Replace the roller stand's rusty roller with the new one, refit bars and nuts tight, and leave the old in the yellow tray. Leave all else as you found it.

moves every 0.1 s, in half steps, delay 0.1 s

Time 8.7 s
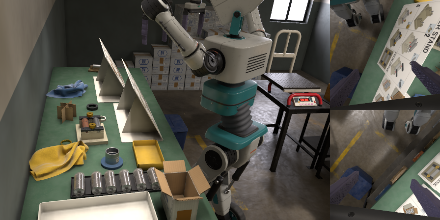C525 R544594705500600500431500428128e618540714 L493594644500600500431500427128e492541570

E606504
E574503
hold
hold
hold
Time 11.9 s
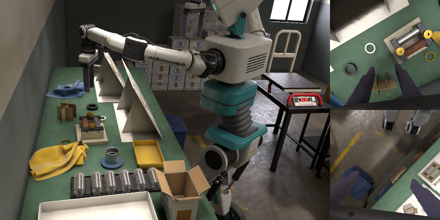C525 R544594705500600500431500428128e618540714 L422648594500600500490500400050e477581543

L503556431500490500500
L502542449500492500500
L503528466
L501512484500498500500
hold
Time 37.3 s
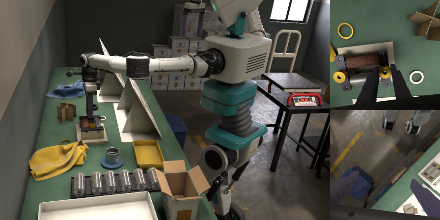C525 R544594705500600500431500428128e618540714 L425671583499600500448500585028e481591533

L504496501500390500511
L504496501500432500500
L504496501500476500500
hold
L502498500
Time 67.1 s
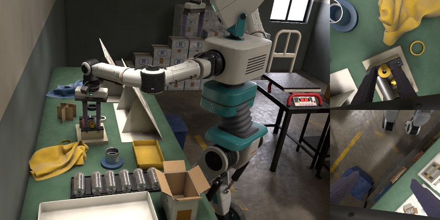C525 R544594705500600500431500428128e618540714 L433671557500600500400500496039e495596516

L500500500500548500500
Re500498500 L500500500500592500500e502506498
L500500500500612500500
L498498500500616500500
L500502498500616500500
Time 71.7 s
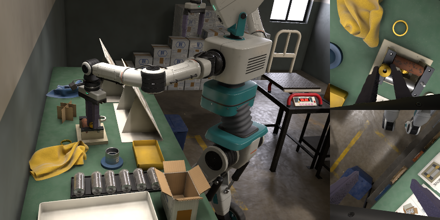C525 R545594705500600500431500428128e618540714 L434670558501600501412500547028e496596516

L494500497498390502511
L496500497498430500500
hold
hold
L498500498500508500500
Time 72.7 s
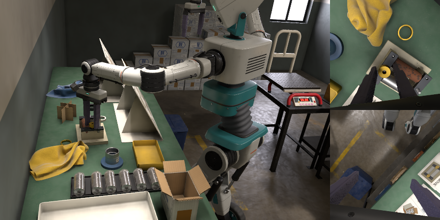C525 R544594705500600500431500428128e618540714 L433670557501600500420500560039e495595516

L500500500500616500500
L500500500500616500500
L500500500500616500500
L500500500502616500500
L500500500502616500500
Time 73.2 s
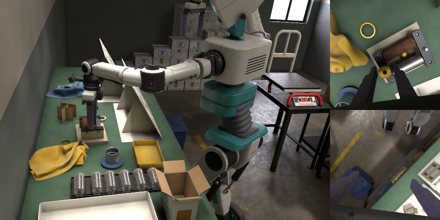C525 R544594705500600500431500428128e618540713 L433670557500600500516500599039e495596516

L500500500500616500500
L500500500500616500500
Re500498500 L500500500500616500500e500506500
L500500500500616500500
L498500500500616500500
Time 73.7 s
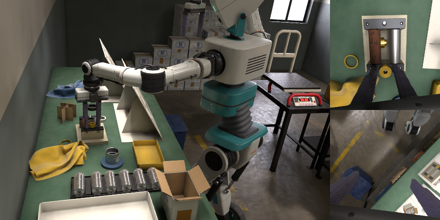C525 R544594705500600500431500428128e618540713 L433670557500600500598500521039e496596516

L500502498500616500500
L500500500500616500500
L500500500500616500500
L500500500500616500500
L500498500500608500461
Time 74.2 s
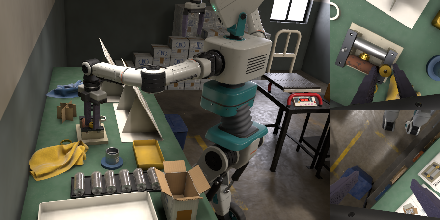C525 R544594705500600500431500428128e618540713 L433670557499600500564501423039e496596516

L500500500498568500500
hold
hold
L500500500500500500500
hold
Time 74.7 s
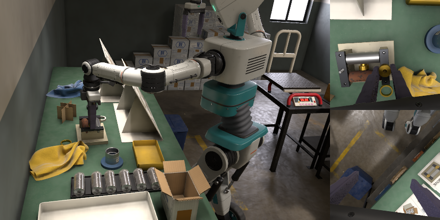C525 R544594705500600500431500428128e618540713 L433670557500600500538500408028e496596516

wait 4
L499500504
hold
hold
L499500504502452500500
L500498502502404500500
L499498504500384500500
L499498504500382500500
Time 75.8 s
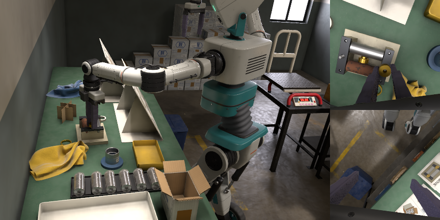C525 R544594705500600500431500428128e618540713 L433670557500600499575500434028e496595516

L499498504502382500500
L497498506502384502500
L497496506500384502500
L497496506502382502500
L495496505502382502500
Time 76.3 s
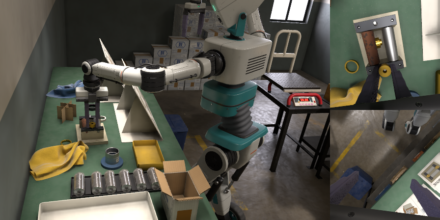C525 R544594705500600500431500428128e618540713 L434670557501600499593500535028e495595516

L495496505500382502500
L493496505500382502500
L493494505500382502500
L493494503499382504500e500504498
L493494503499382504500
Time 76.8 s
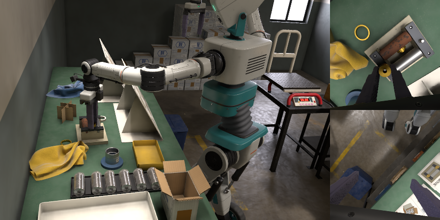C525 R545594705500600500431500428128e618540713 L434670557502600500511500599028e495595516

L493494503499382504500
L494494501497382504500
L494492501498382502500
L494494501498382502500
L496498499500384502500
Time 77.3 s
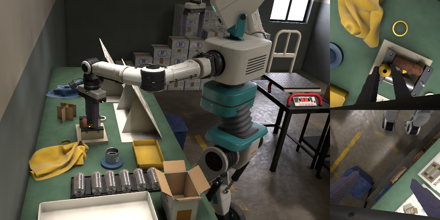C525 R545594705500600500431500428128e618541713 L434669558501600500411501546028e495595516

L496498499500392502500
L496498499500430502500
hold
hold
L498500500500498500500
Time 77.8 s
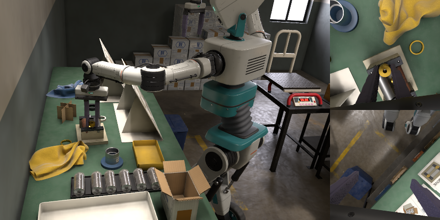C525 R544594705500600500431500428128e618541713 L434669558500600500400500496028e495595516

hold
hold
L498482500
L499468496500504502500
L512470482500524502500
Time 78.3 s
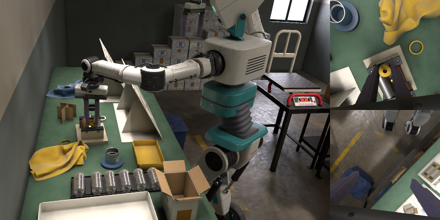C525 R544594705500600500431500428128e618541713 L433667558500600500400500496028e495595516

L525484466500546500500
L534500454500562498500
L537514446500570498500
L539528445500572498500
L537542446500570500500e544488474
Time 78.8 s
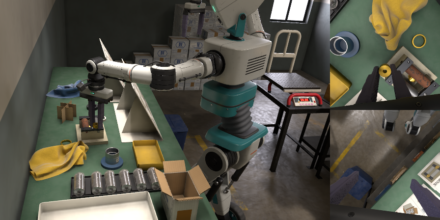C525 R544594705500600500431500428128e618541713 L441666547500600500411500545028e504590510

L526562462500550500500
L514576482500526500500
L505568493500510500500
L500546498
L500522500500500500500
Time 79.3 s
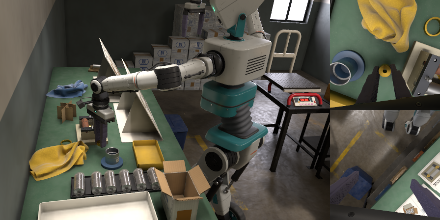C525 R544594705500600500431500428128e618541713 L446683540500600500429500571028e508589507

hold
hold
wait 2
Re501488504 L500510500e493488505
L500520500
L500522500
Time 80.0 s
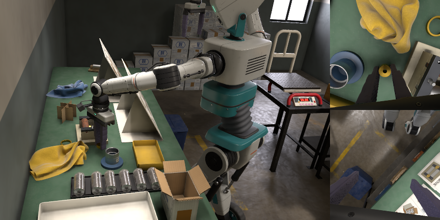C525 R544594705500600500431500428128e618539714 L446686540501600500429500571028e506588508

L500518500
L500508500
hold
hold
hold
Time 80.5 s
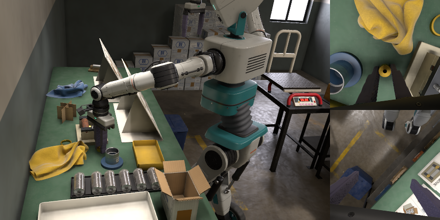C525 R544594705500600500431500428128e618539714 L446689540500600500429500571028e505588509

L498500500500500500517
hold
hold
hold
hold
hold
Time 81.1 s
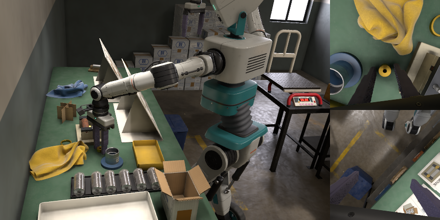C525 R544594705500600500431500428128e618539714 L446689540500600500429500571045e505588509

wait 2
L500482500
L500462500
L502438500
L500420502500502500500
L498408502500506500500
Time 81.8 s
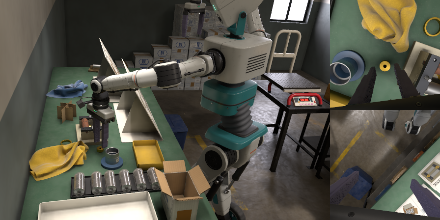C525 R544594705500600500431500428128e618539714 L446676540500600500430500571045e509586507

L497408506500516500540e514498492
L494430511500538498540e502504498
L486458518500560498540e487512506
L484482521500572498540
L483496523500574500537
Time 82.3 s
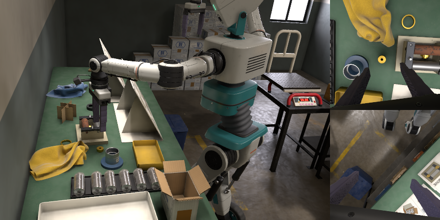C525 R544594705500600500431500428128e618539714 L444661543500600500457500590085e510587506

L486502522500572500500
L486504522500572500500
L486506522500572500500
L484508521500572500500
L484508521500572500500
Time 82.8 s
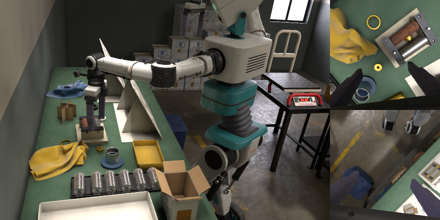C525 R544594705500600500431500428128e618539714 L439662549501600500531500595111e503589511

L486508522500572500500
L486508522502570502500
L486510522502570500500
L486510522500572500500
L486514522500568500500
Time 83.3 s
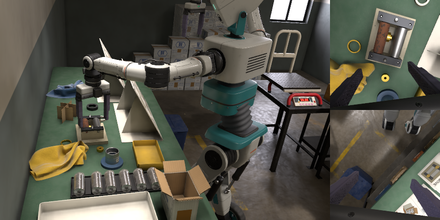C525 R544594705500600500431500428128e618539714 L435664555501600500584500554111e497591514

L489530514500550500500
L492544509500532500500
L495544503500514502500
L500534502
L502518500
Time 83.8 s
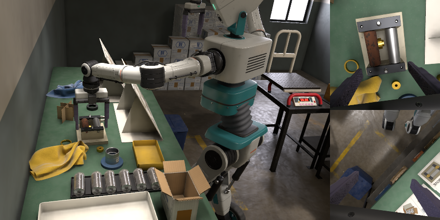C525 R544594705500600500431500428128e618539714 L433673557500600500595500530111e495593517

L500506500500500500460
L500500500500500500460
L500498500500500500460
hold
L500500500500500500460
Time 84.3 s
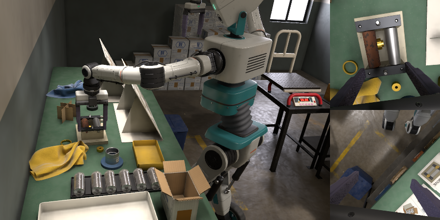C525 R544594705500600500431500428128e618539714 L433674557500600500595500530096e495593517

L498500500500500500490
L498500500500500500490
L498500500500500500490
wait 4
L498488500
L498478500
L498468500
L498464500
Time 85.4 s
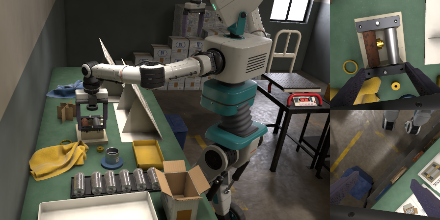C525 R544594705500600500431500428128e618539714 L433672557501600500595499530096e495592516

L498468500
L500476500
L500486500
L500494500
hold
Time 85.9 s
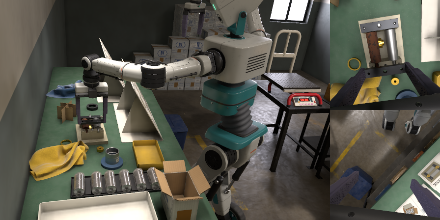C525 R544594705500600500431500428128e618539714 L433665557500600500595500530096e495592516

hold
Le498506498
hold
Re498500500 Le500512498
hold
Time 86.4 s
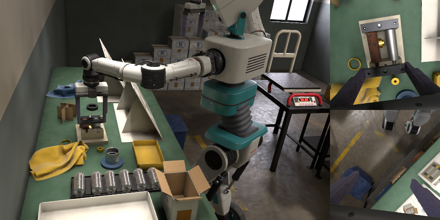C525 R544594705500600500431500428128e618539714 L433665557500600500595500530096e496594516

Re500500500 Le500512500
hold
hold
Re502500500 Le500512500
L500498500
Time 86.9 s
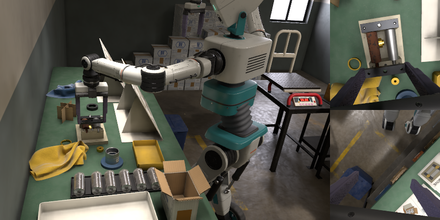C525 R544594705500600500431500428128e618539714 L433666557500600500595500530096e496596516

hold
Re500500500 Le500512500
hold
Le502512500
hold
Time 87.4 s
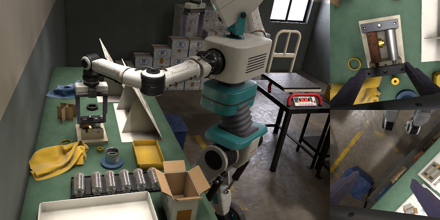C525 R544594705500600500431500428128e618540714 L433665557500600500595500530096e496599516

Re500500500 Le502516500
hold
Le502516502
L500500498e502522502
Le502522502
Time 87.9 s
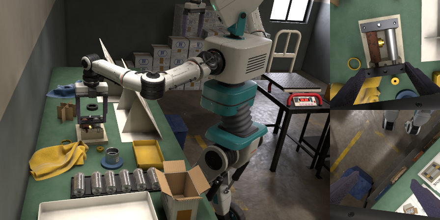C525 R544594705500600500431500428128e618539714 L433665557500600500595500530096e496603516

Le502520502
L500498500e501526504
Le501526504
Le501522504
hold
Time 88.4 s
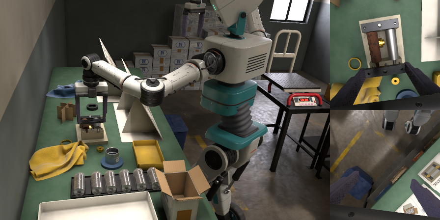C525 R544594705500600500431500428128e618539714 L433665557500600500595500530096e496609517

hold
hold
hold
L491496515500496500500
L479496535500494500500
L467494557500490500500
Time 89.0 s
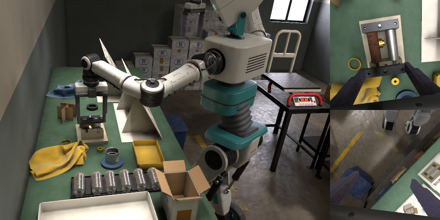C525 R544594705500600500431500428128e618539714 L432665559500600500595500532096e493601519

L457492575502486502500
L451490586502484502500e444426579
L447490592502484502500e444458591
L447494596502484502500e449482594
L447498594502484502500e455502595
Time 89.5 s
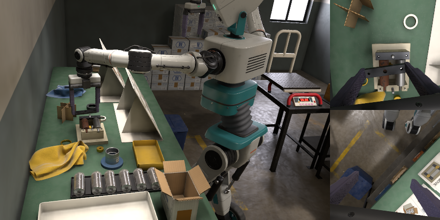C525 R544594705500600500431500428128e618539714 L421664578501600499590500543096e481584535

L454526579502486502500e463520586
L465556563502488502500e471532574
L479576535
L492582511
L498568498
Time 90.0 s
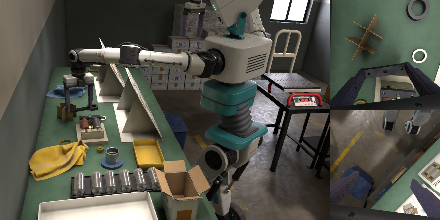C525 R544594705500600500431500428128e618539714 L410676597500600500585500553096e471591558

L499544496500498500500
L498520498
L500506500500500500500
hold
hold
